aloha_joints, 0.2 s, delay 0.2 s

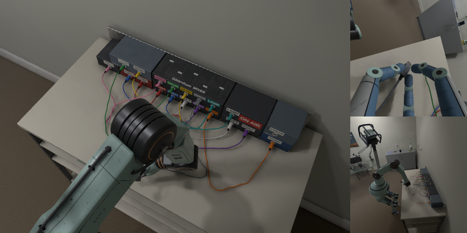R joints 15 46 109 -129 -67 73, 343 70 52, -25 78 -57, 74 54 41, 16, tips 0 -17 146, 12 7 145, -14 8 146. Torso joints 234. Base. Camera 63 -262 1046, 46 24 -86, 48 -88 2
[0.270, 0.808, 1.901, -2.252, -1.164, 1.269, 0.11, 0.000, -0.017, 0.146, 0.012, 0.007, 0.145, -0.014, 0.008, 0.146, 0.234, 0.000, 0.000, 0.000]

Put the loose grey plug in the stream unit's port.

[0.334, 0.768, 1.952, -2.147, -1.158, 1.270, 0.09, 0.000, -0.016, 0.145, 0.012, 0.007, 0.145, -0.012, 0.006, 0.145, 0.234, 0.000, 0.000, 0.000]
